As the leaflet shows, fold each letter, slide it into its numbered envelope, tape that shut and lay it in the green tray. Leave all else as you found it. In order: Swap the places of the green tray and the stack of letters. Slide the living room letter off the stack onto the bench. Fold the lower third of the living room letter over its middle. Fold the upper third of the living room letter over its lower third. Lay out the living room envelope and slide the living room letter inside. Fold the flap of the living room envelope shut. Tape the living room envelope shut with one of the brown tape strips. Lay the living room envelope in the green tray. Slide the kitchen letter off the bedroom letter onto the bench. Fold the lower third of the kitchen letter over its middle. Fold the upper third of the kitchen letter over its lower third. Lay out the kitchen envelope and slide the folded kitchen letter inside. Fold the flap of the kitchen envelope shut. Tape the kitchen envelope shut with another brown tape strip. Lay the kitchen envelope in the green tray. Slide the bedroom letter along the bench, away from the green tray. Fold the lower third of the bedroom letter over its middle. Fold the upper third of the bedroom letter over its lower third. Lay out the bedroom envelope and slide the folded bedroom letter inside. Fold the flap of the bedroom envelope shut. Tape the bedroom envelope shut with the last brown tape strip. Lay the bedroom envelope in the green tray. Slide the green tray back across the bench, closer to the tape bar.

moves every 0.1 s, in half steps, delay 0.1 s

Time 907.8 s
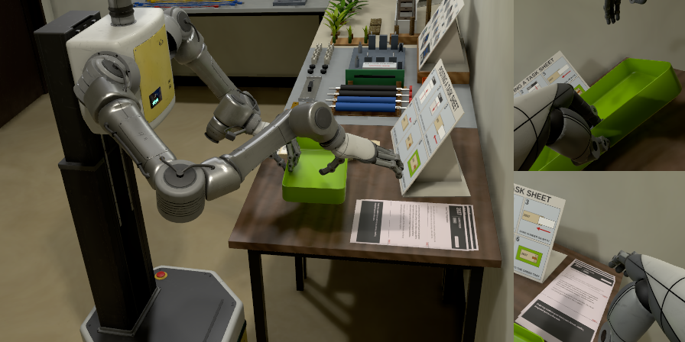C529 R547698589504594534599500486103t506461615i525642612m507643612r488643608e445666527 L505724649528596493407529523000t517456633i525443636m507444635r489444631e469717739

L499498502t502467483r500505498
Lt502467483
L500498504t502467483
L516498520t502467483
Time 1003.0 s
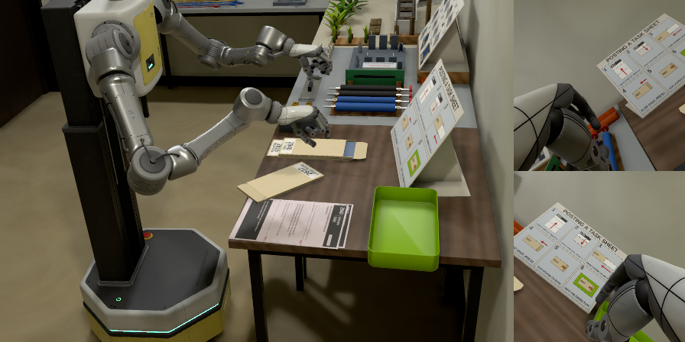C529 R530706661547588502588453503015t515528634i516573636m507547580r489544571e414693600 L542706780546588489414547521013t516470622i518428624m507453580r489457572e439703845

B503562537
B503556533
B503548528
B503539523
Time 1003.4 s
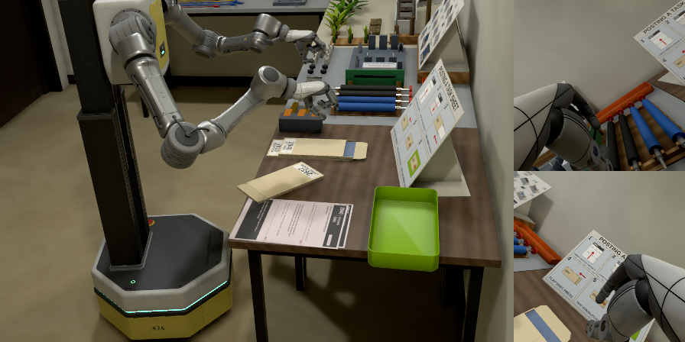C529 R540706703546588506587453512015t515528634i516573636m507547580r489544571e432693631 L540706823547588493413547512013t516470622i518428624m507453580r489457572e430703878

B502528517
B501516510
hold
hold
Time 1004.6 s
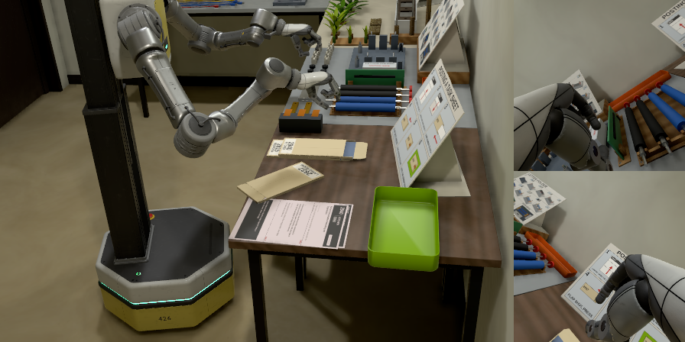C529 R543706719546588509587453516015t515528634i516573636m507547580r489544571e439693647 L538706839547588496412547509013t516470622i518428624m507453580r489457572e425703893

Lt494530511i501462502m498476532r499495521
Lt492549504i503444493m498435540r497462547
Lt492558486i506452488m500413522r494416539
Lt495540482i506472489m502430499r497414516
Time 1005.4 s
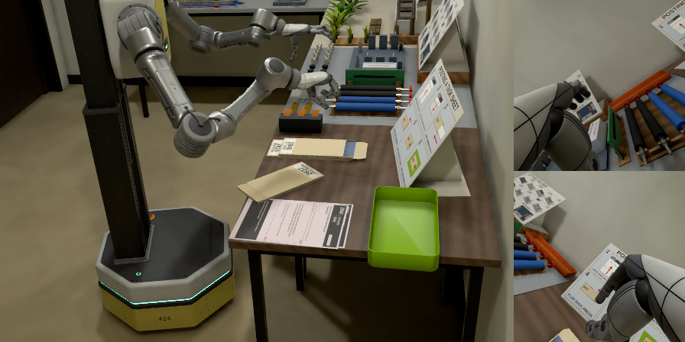C529 R543706719546588508587453516015t515528634i516573636m507547580r489544571e439693647 L538706839547588496412547509104t506539616i525358613m507358613r489364613e425703893

R487504535494488517500
R480506558488480530500
R473508575485472538500
R470510581484470544500
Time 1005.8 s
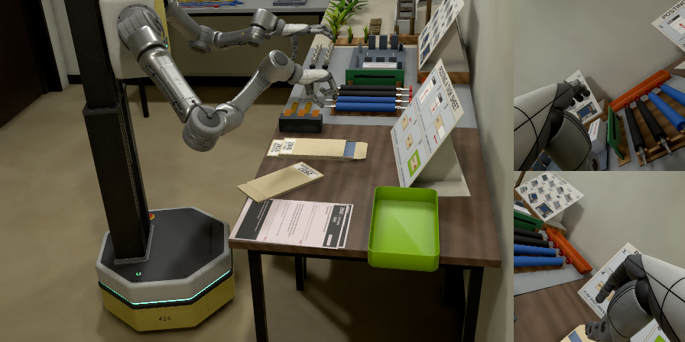C529 R540708727532595507591468527018t515527634i516574636m507547580r489544571e446688647 L538706839547588496412547509104t506539615i525358612m507357612r488357609e425703893

R468510584483468546500
R470510585483468546500
R470512588484468547500
R470512588484468547500
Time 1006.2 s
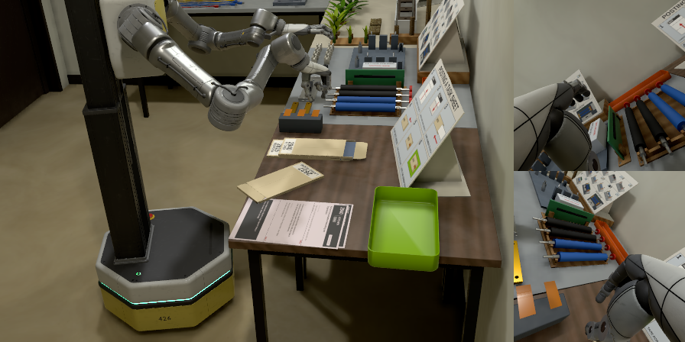C529 R534711742503600500588497547018t515526634i516574636m507547580r489544571e464678655 L538706839547588496412547509104t506539615i525358612m507357612r488357609e425703893

R469514587483468546500
R469514587483468546500
R470514588484470544500
R469516589484470544500
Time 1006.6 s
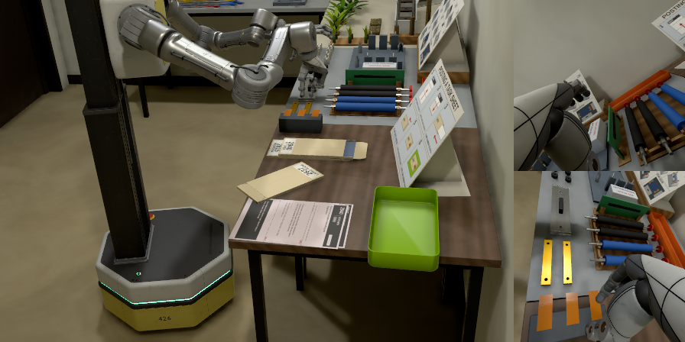C529 R525715762468593483567535565018t515526634i516574636m507547580r489544571e481670674 L538706839547588496412547509104t506539615i525358612m507357612r488357609e425703893

R468518588484468544500
R467522586485470543500
R467530578486472541500
R471542560489476533500
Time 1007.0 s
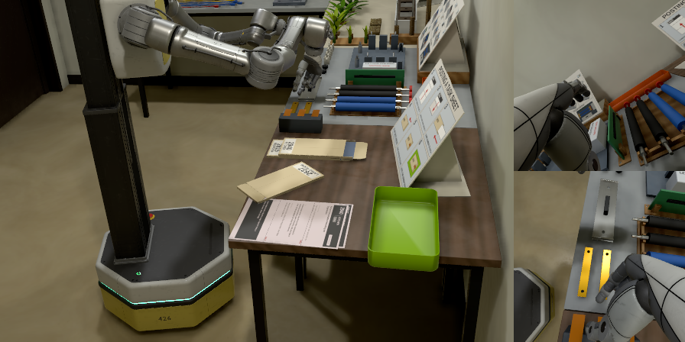C529 R518719780447576463536560571018t515526634i516574636m507547580r489544571e491667701 L538706839547588496412547509104t506539615i525358612m507357612r488357609e425703893

R479556525494486517500
R490554496
R496530488500500500500
R497508493
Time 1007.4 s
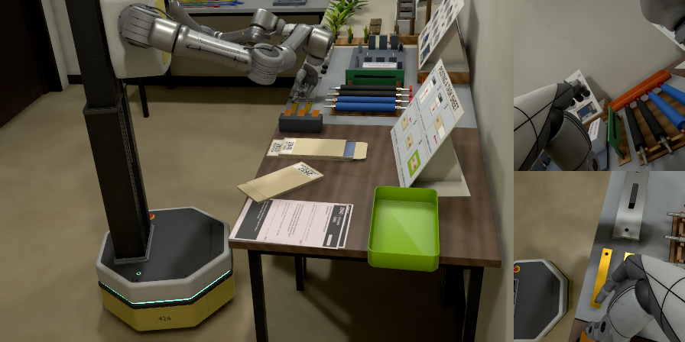C529 R515729784441567455522567571018t515526634i516574636m507547580r489544571e490670717 L538706839547588496412547509104t506539615i525358612m507357612r488357609e425703893

hold
hold
R494508480
R487518461501500498500
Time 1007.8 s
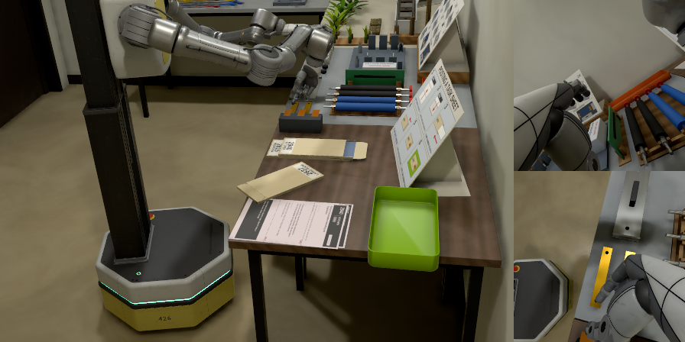C529 R515730784441567455522567571018t515526634i516574636m507547580r489544571e490670717 L538706839547588495412547509104t506539615i525358612m507357612r488357609e425703893

R484520454
R485516457
R489510462
R490506467
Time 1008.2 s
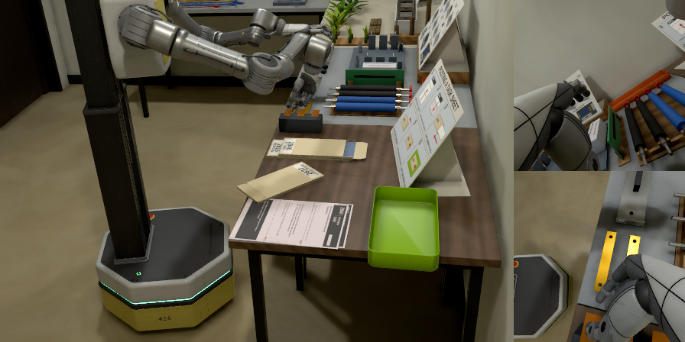C529 R512734775442568455523567571018t515526634i516574636m507547580r489544571e488674708 L538706839547588495412547509104t506539615i525358612m507357612r488357609e425703893

R492502479e501496484
hold
hold
hold
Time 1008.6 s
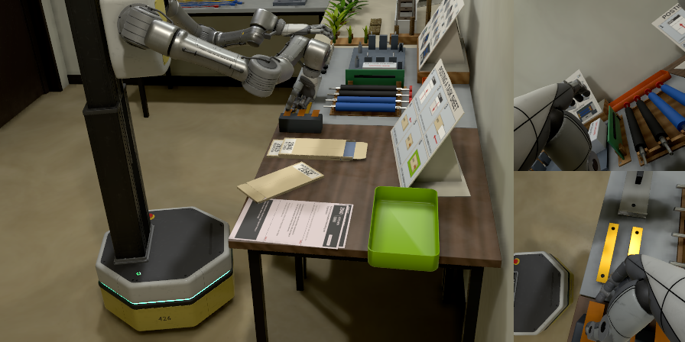C529 R511735772442568455522567571018t515526634i516574636m507547580r489544571e488674703 L538706839547588495412547509104t506539615i525358612m507357612r488357609e425703893

hold
hold
R498498496
hold
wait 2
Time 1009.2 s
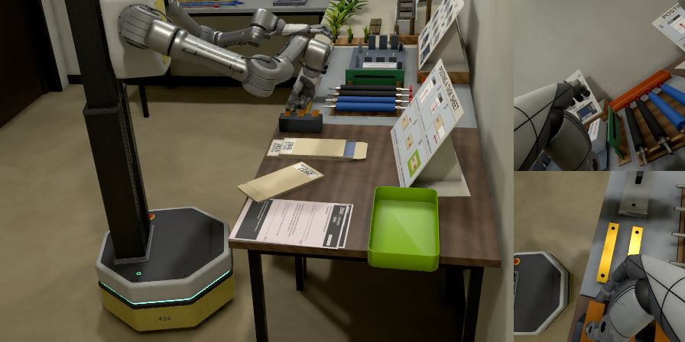C529 R511735772442568455522567571018t515526634i516574636m507547580r489544571e488674703 L538706839547588495412547509104t506539615i525358612m507357612r488357609e425703893

Rt501504500i500496500
Rt501505500i500494500
Rt501505500i500494500
Rt500504500i500494500
Rt501503500i501494500
Rt501503500i501494500
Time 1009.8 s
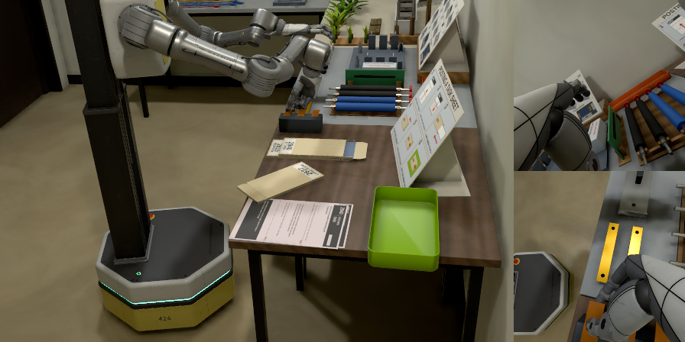C529 R511735772442568455522567571009t516532634i517568636m507547580r489544571e488674703 L538706839547588495412547509104t506539615i525358612m507357612r488357609e425703893

Rt501504500i501494500
Ri500494500
Rt500504500i500494500
Rt500501500
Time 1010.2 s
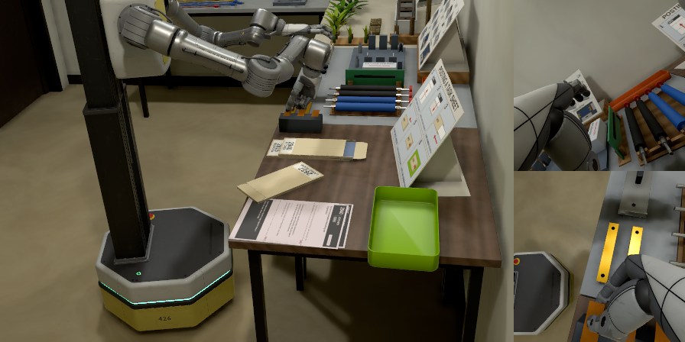C529 R511735772442568455522567571002t516535634i518561636m506547580r489544571e488674703 L538706839547588495412547509104t506539615i525358612m507357612r488357609e425703893

Rt500505498i501495497m500500499r500500499
R498498499t500506498i501495497m500500496r500500497
Rt501508498i501496498
Ri500497500m500500497r500500497
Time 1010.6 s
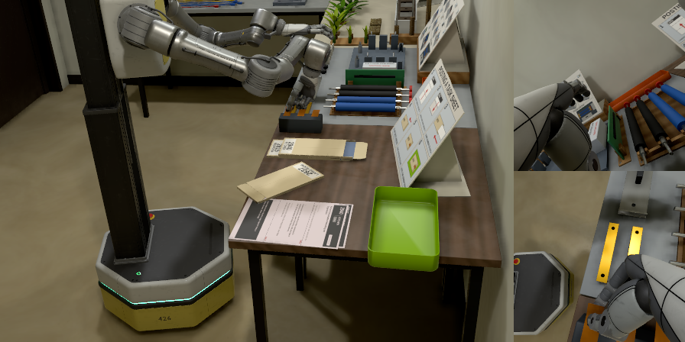C529 R511735772442567455522567571000t516537634i518553634m506547579r489544570e488674703 L538706839547588495412547509104t506539615i525358612m507357612r488357609e425703893

Rt500507499m500500497r500500497
Rt501508498i501495499m500500497r500500497
Rt501510497i501494497m500500497r500501497
Rt501512497i501493497m500500497r500501497
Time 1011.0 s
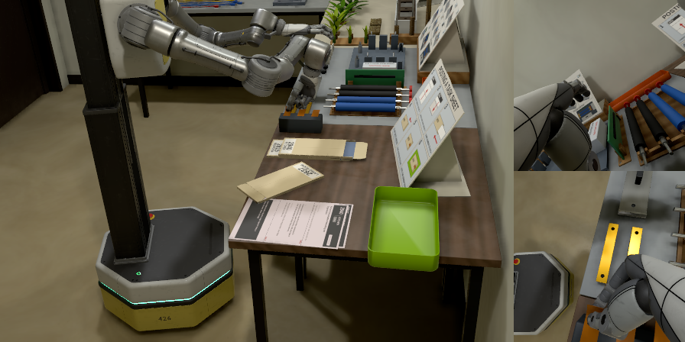C529 R511735772442567455522567571000t517538634i518553634m507547575r489544566e488674703 L538706839547588495412547509104t506539615i525358612m507357612r488357609e425703893

Rt501513496i501492497m500500497r500501497
Rt501513496i502491497m500500497
Rt501514495i502490496m500501497r500501498
Rt501515495
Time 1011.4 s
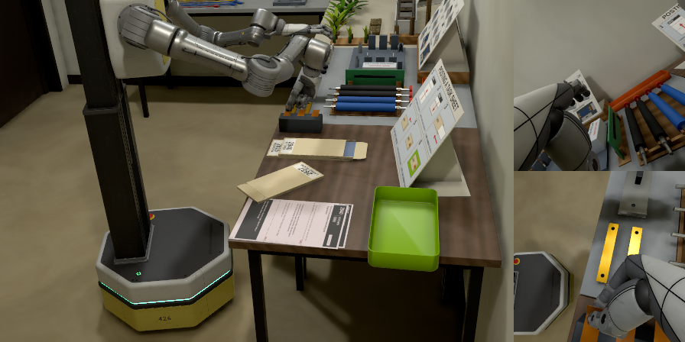C529 R511735772442567455522567571000t517539634i519551634m507547570r489545562e488674703 L538706839547588495412547509104t506539615i525358612m507357612r488357609e425703893

R497492501t501514495r500501498
R498478506t501514495r500501499
R501466510t501514496
R502460511t501511497i501492497m500500499
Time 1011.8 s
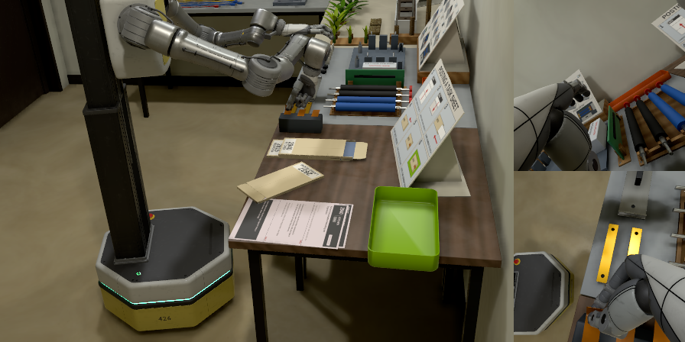C529 R511734772442567455522567571000t517540634i519551634m507548568r489546560e488673703 L538706839547588495412547509104t506539615i525358612m507357612r488357609e425703893

R501454510t500507498i500496498
R501440510t500505499i500497499m500500501r500500501
R502430508
R502426508m500500502r500499502
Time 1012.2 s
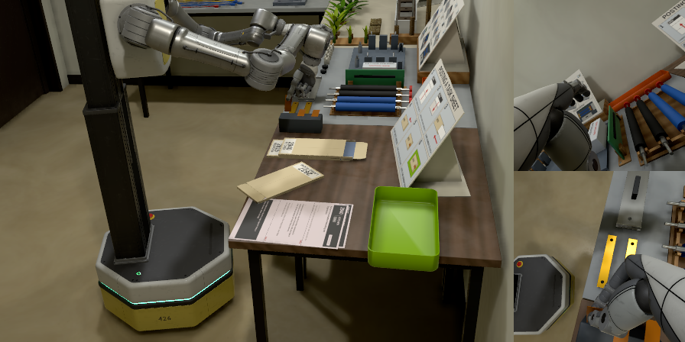C529 R512723775442568455523567571000t517540634i519553635m507548568r489547560e490669704 L538706839547588495412547509104t506539615i525358612m507357612r488357609e425703893

R500442507t501506498i501494498r500499501
R500470504i501495498
Rt500505498i500496498
Rt501506498
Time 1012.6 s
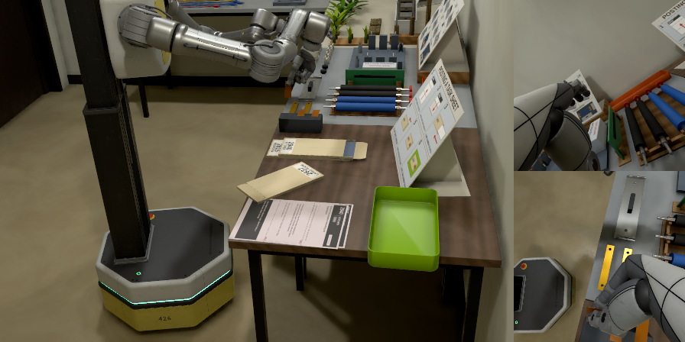C529 R512712777442568455523567571000t517539634i519552635m507548570r489546562e492663705 L538706839547588495412547509104t506539615i525358612m507357612r488357609e425703893

Rt501508498i500499500
B499500497
B497499487
R498498496 B495499472
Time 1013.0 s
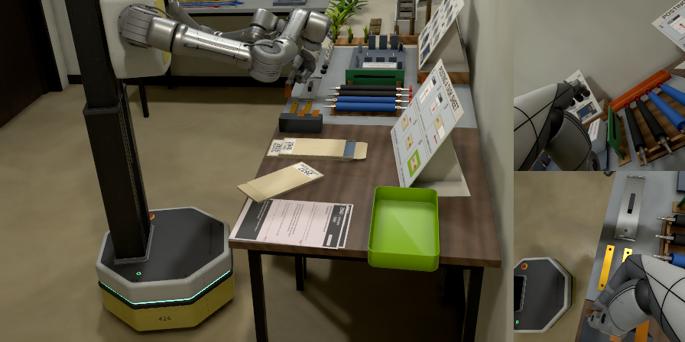C529 R512712776442568455523567571000t517539634i519552634m507548570r489546562e492663705 L538706839547588495412547509104t506539615i525358612m507357612r488357609e425703893

B492498458
B490497445
B488497435
B486497428
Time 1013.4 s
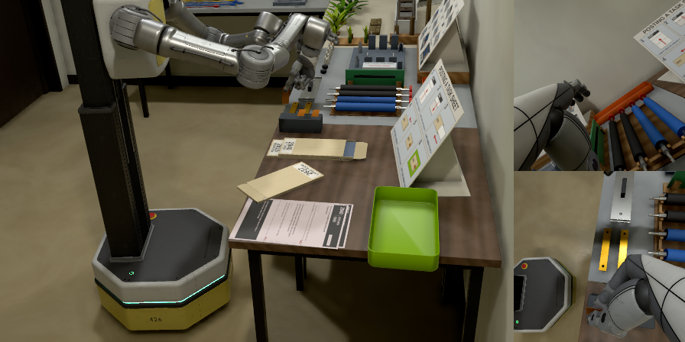C529 R510712763438567460529567569000t517540634i519552635m507548570r489546562e481663691 L541706824546588491413547517104t506539615i525358612m507357612r488357609e435703886

B485497425
B485496424
B486497426
B487497432
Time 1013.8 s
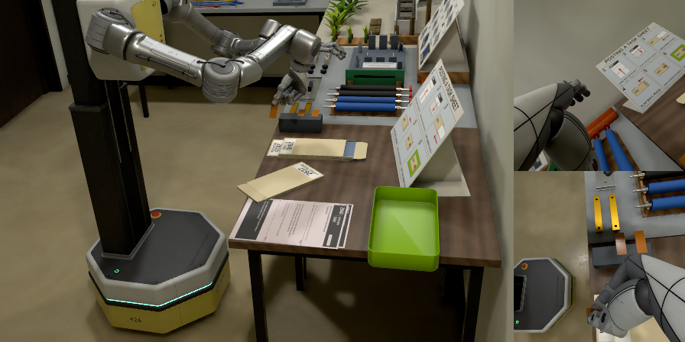C529 R498712731430568476544567560000t517540634i519552635m507548570r489546562e456663670 L542706782543588481420547537104t506539615i525358612m507357612r488357609e452703870

B489497441
B491497452
B494498466
B497499481
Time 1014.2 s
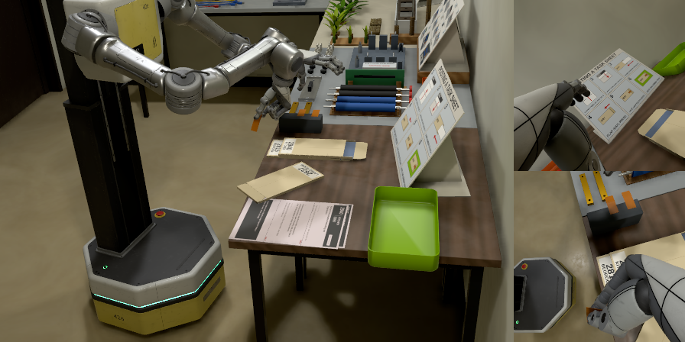C529 R484712709427568489554567551000t517540634i519552635m507548570r489546562e432663656 L536706751539588474427547550104t506539615i525358612m507357612r488357609e464703853

hold
hold
hold
R496498500500498500500
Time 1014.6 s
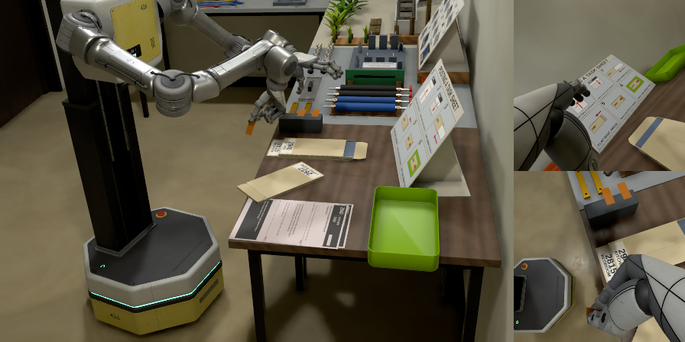C529 R481712705427568491556567550000t517540634i519552635m507548570r489546562e427663654 L535706746538588472429547552104t506539615i525358612m507357612r488357609e466703850

hold
hold
hold
R498502492500480500500 L501510477494500510500
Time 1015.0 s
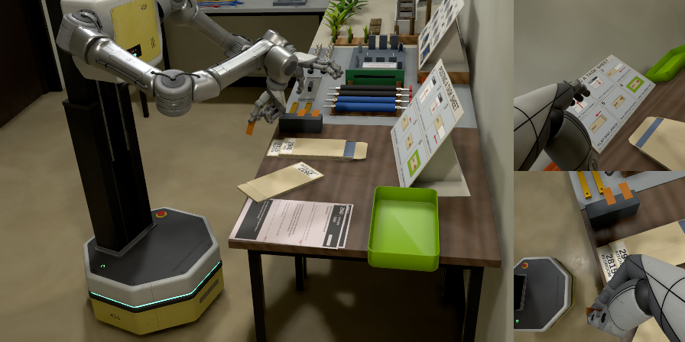C529 R481712705427567491555567550000t517540634i519552635m507548570r489546562e427663654 L535706746538588472429547552104t506539615i525358612m507357612r488357609e466703850

R497504482500460500500 L503524450486500522500
R498508477500448500500i501496498e521470516 L507536426477500533500
R497508475500446500500t501506498e520464513 L510542414474498538500
R496506473500444500500e517474513 L509546408471498541500
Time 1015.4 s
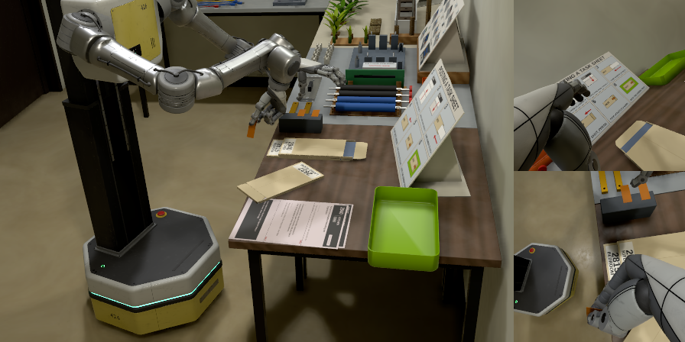C529 R481714702431567474542567562000t517540635i519552635m507548570r489546562e430660656 L536711737525590464423541548104t506539615i525358612m507357612r488357609e467706842

R494506475500444500500t501509497i500496499e514476511 L506546412471500541500
R494508475498444499500t501509497i499499499m500500499r500501499e514472509 L504540422473500535500
R494506475498444499500i500499499e508478505 L504530438478498527500
R493506474500444500500t501506498e503490502 L501518465488498516500
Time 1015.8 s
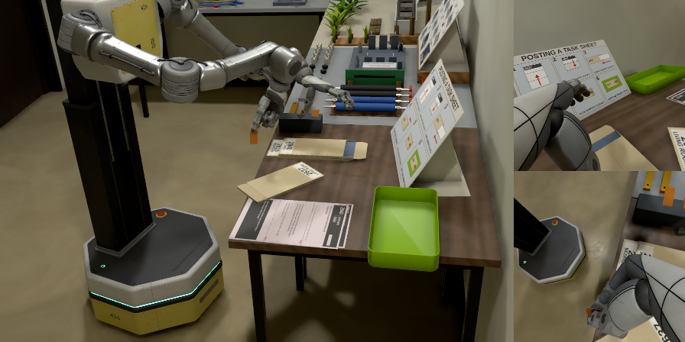C529 R481715695447567449514567573000t517539634i518552635m507548570r489546562e433654658 L537721718500585447413526542104t506539615i525358612m507357612r488357609e468709828

R493506474500446500500i501496499m500500501r500499501
R492508471500446500500t501504499 L498496499
R492508471500444500500
R492508471500444500500
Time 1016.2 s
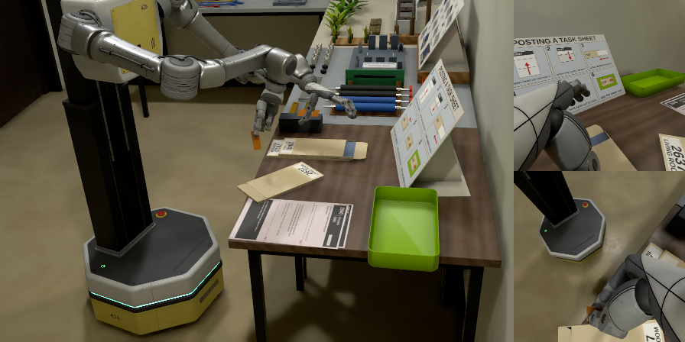C529 R482717690468567433488567573000t517540634i519553635m507548569r489546562e432653656 L537723714494582443411522540104t506539615i525358612m507357612r488357609e468710824

R492508471500444500500 L498498499
R490508470500446500500
R492508469500446500500
R492508469500446500500
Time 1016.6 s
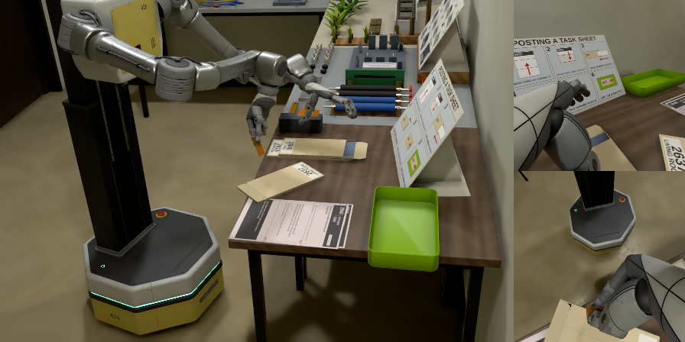C529 R482719682501567426457567561000t517540634i519553635m507548570r489545562e430652652 L537723713495582443411522540104t506539615i525358612m507357612r488357609e468710823

R493506467500444500500
R493506467500444500500
R493508467500444500500
R493508467500446500500
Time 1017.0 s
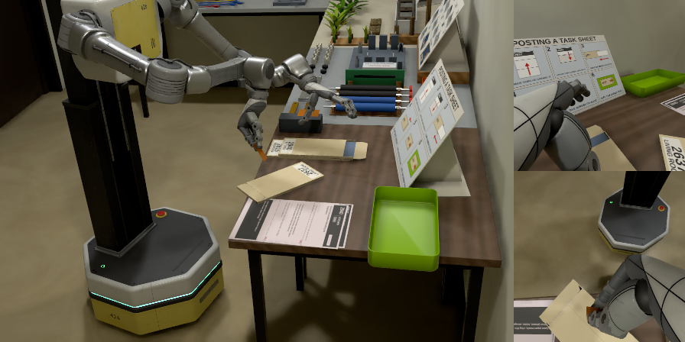C529 R482721676530568433437567539000t517540634i519553635m507548570r489545562e424651645 L537723713495582443411522540104t506539615i525358612m507357612r488357609e468710823

R494508465498446499500
R495506463498444499500
R495508463500444500500
R495508463500444500500e454498461
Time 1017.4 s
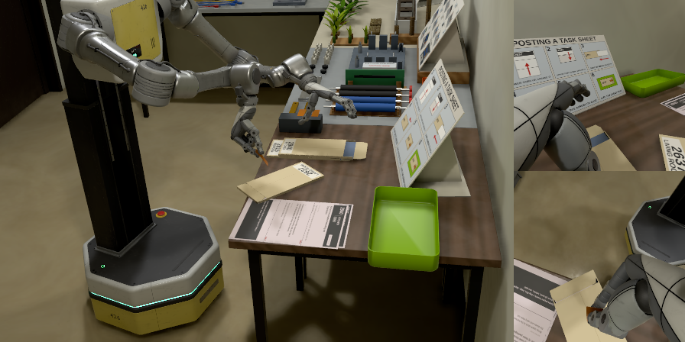C529 R482723670551567447427567515000t517540634i519553635m507548570r489545562e417648637 L537723713495582443411522540104t506539615i525358612m507357612r488357609e468710823

R495508463500444500500e451498462
R495508463500444500500e448488460
R495510463500448500500t501506498i501494497
R489524465500458500500i501495498
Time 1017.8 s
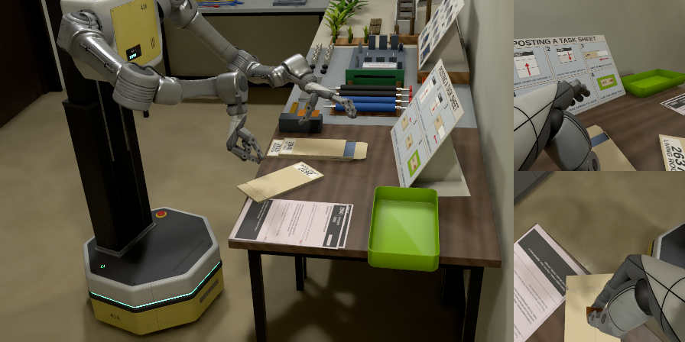C529 R482725663569568475428567481000t517540634i519553635m507548570r489545562e407647629 L537723713495582443411522540104t506539615i525358612m507357612r488357609e468710823

R483538470500468500500t501505498i500496498
R479544477501482498500t501506499i501494498
R479542484t501507498i501492497m500500499r500501499
R485526493t501506499i501494498
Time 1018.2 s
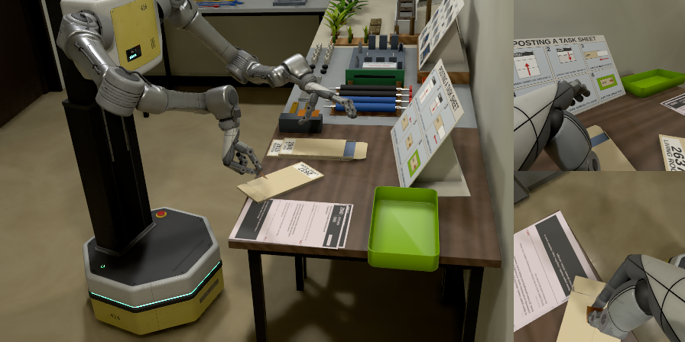C529 R480732657573568492434567464000t517540634i519553635m507548570r489545562e398648624 L537723713495582443411522540104t506539615i525358612m507357612r488357609e468710823

Rt501504499i500495498
hold
Rm500500501r500499501
R499500502 L495500497
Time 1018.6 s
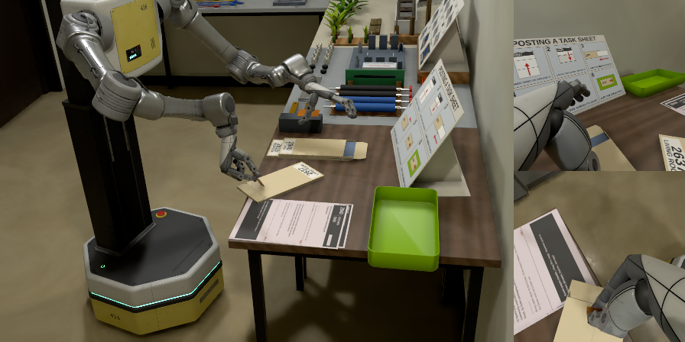C529 R478736656574567492435567464000t517540634i518553635m507548569r489546561e396650623 L537723713495582443411522540104t506539615i525358612m507357612r488357609e468710823

R503504502 L487502475
R507508504 L476506449
R503512502 L465510421
R497514501 L457514407
